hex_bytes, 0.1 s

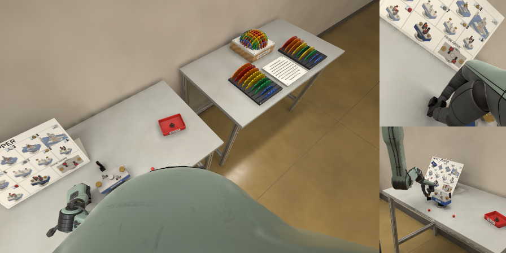R -507 932 165, -2 100 4, -55 -4 83, 1, tips 20 42 149, 21 71 150, 8 53 89, -13 49 80. Base. Camera 988, 0 85 53, 100 0 0

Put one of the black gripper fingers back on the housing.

8008007E8800800800FFE8018118067FD7F2806800800800800800800800800800
